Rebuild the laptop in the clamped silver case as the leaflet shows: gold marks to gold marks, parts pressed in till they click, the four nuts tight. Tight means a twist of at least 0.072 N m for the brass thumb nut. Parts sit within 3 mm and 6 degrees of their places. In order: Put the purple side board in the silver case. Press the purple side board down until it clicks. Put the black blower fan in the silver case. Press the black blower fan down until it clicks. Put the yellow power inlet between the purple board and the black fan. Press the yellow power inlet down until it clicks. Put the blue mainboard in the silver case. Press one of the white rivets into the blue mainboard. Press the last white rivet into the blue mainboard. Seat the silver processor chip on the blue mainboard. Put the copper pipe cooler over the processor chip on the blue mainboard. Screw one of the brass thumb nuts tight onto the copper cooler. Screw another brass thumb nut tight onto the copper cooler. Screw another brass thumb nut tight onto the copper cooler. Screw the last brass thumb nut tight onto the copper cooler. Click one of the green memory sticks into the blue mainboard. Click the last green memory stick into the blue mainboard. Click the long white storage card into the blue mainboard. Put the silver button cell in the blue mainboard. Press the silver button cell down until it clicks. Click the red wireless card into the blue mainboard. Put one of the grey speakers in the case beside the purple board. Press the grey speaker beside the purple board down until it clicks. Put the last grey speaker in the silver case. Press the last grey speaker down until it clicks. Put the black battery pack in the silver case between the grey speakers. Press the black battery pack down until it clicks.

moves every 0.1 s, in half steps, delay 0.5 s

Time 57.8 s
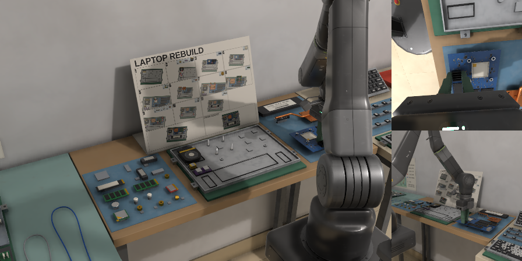C532 R596702553500600500455500589021e579566505

R392498486
R392498486
R392500486
R392500486500500503500
R393498487
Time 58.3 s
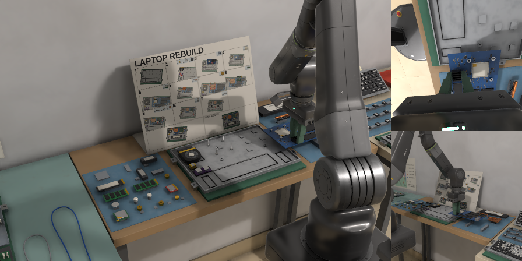C532 R571698551501600500455500589021e567562498

R398498488
R424506489
R453510493
R480508498
R493504500
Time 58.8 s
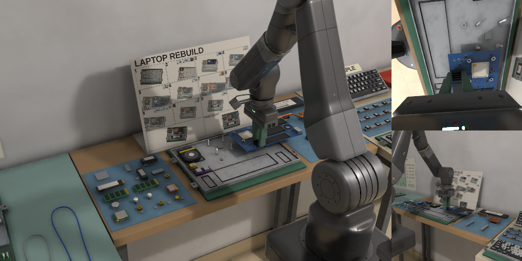C532 R542698547500600500455500589021e552563495

R500500500
hold
hold
hold
hold
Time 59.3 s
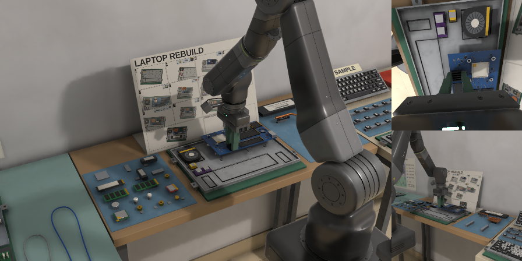C532 R524699545500600500455500589021e543566494

R503498500
R506498499
hold
R501498498
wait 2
R501500498
R500504500
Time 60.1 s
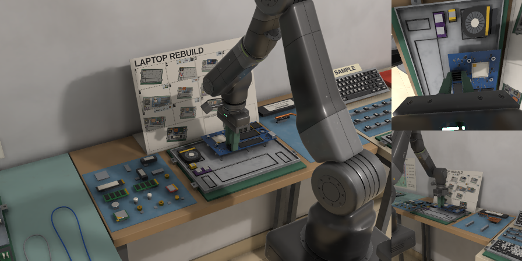C532 R524700545499600500455500589021e543566494

R500508500
R501508498
R501504498
R501500498
hold
hold
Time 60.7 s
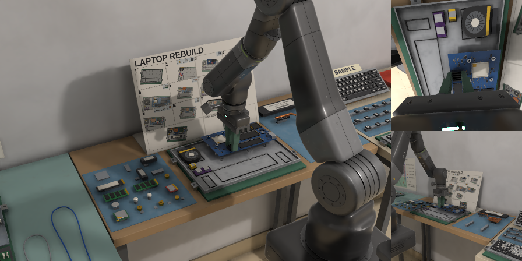C532 R524701545499600500455500589021e543567494

R501502498
R501506498
R500510500
R501510498
R501508498
R501504498
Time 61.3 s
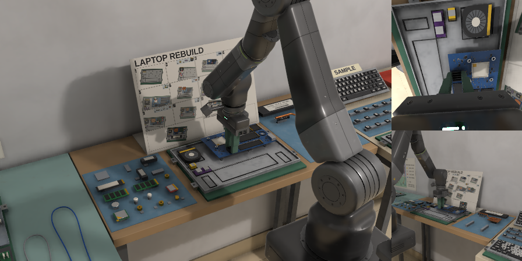C532 R524702545499600500455500589021e542567495

R501504498
R501504498
R501504498
hold
hold
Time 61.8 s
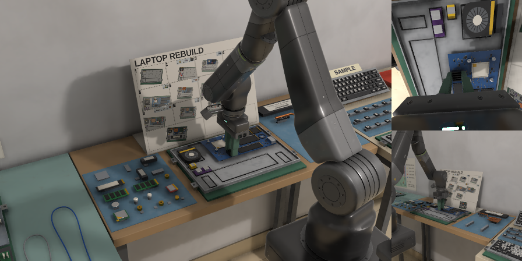C532 R524705545499600500455500589021e541569497

hold
hold
R501500498500500500510
R501500498500500500506
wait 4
R500490497
R496472495
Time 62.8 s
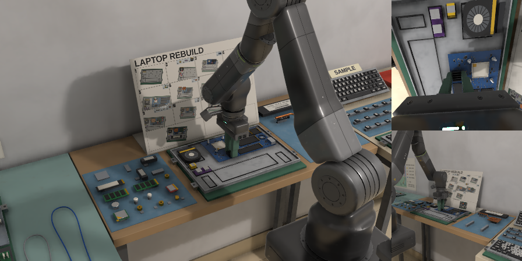C532 R524706545500600500455500589021e540569498

R478464482
R449474458
R426488439500500500496
R416496432
R414498431
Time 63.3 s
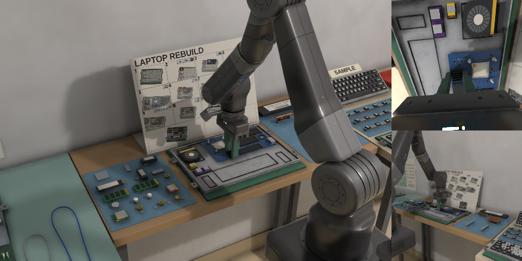C532 R524705545500600500455500589027e540569497

R416498429
R417498430
R416500432
R416500432
R416498432
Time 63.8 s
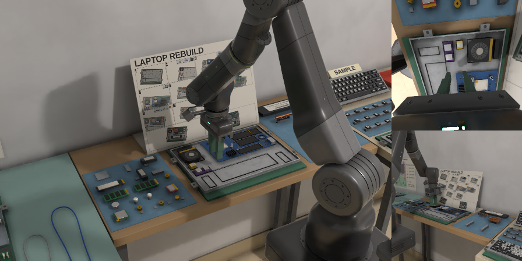C532 R509700533500600500455500589027e536566487

R416498432
R418498433
R431502442
R453508459
R476510478
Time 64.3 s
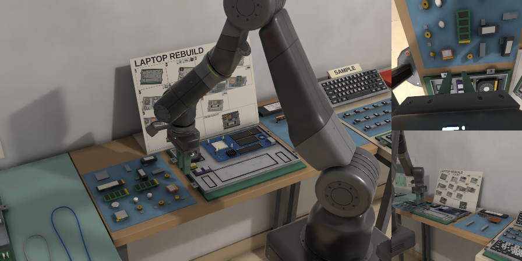C532 R488700517501600501455500589023e525567476

R491506491
hold
hold
hold
R502510501
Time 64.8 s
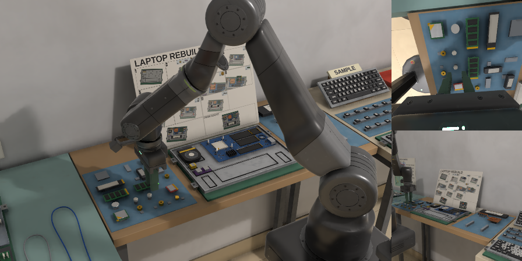C532 R466701499501600501455500589023e516571467

R503520502
R502524501
R503522500500500500500
R503514500
hold
hold
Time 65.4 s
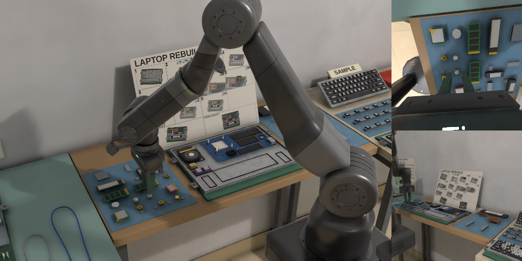C532 R464702498500600500455500589023e514572467

R503498500500500500476
hold
hold
hold
hold
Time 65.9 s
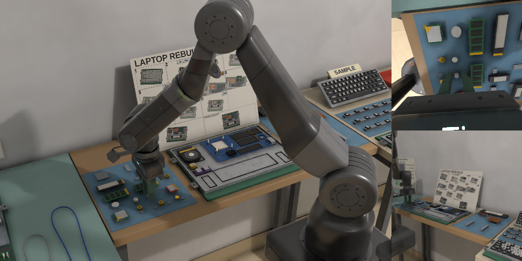C532 R465707498500600500455500589023e511575468

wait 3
R503482500
R506466505
R531464522
R556476543
R571486556
R576494562
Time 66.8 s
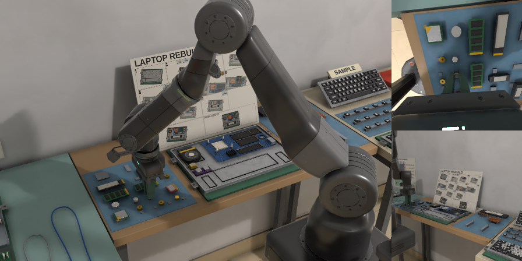C532 R465708498501600500455500589010e511575468

R580498563
R582500564
R580498563
R580498563
R580498563
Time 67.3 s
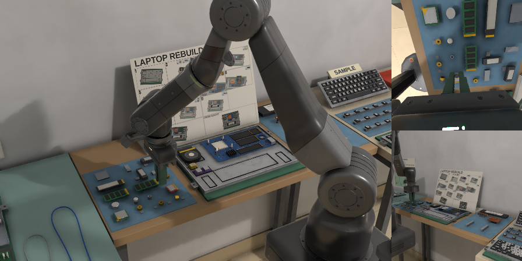C532 R473701505500600500455500589010e520570471

R580500563
R579500562
R574500558
R554508541
R530518524
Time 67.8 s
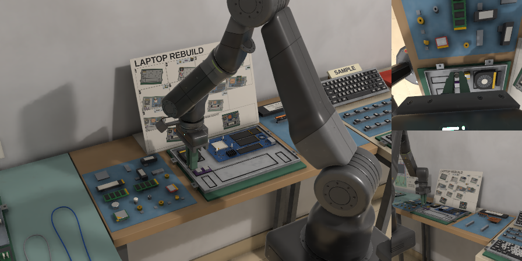C532 R494701522500600500455500589010e530567482

R511514508
R503506500
hold
hold
hold
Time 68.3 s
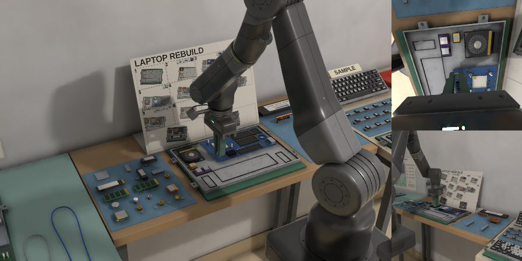C532 R515702539500600499455500589010e538567492

R500502500
R500506500
R500508500
R501506498502500501500
R501504498
hold
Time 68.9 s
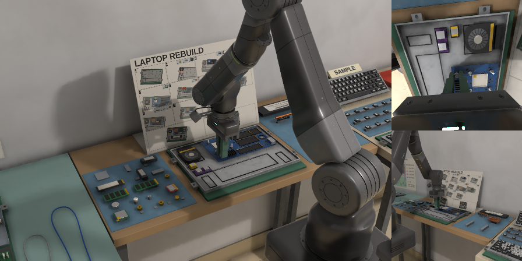C532 R517704541501600500455500589010e537568493

hold
hold
hold
R500502500
R500508500
